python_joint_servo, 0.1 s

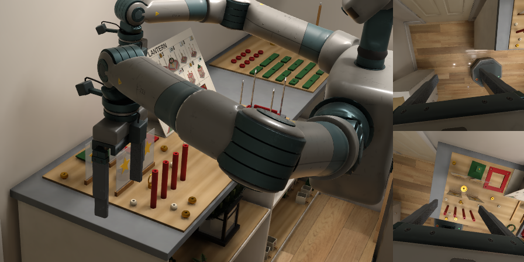R joints 97 19 -90 76 -84 94 -122, 693 -77 302, 0 0 -100, 0 -100 0, 128. L joints -7 113 18 118 115 -88 33, 426 475 392, 0 0 -100, 0 -100 0, 128. Torso joints 786. Base. Camera -44 1378 1068, 30 -83 -47, -92 -38 8
right.servo_j([1.700, 0.325, -1.565, 1.334, -1.464, 1.644, -2.128])
right.gripper.move(0.128)
left.servo_j([-0.121, 1.966, 0.313, 2.063, 1.998, -1.536, 0.572])
left.gripper.move(0.128)
torso.move(0.786)
base.move(0.000, 0.000, 0.000)

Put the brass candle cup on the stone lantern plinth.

right.servo_j([1.690, 0.328, -1.572, 1.297, -1.474, 1.636, -2.108])
right.gripper.move(0.088)
left.servo_j([-0.119, 1.961, 0.310, 2.058, 1.995, -1.539, 0.566])
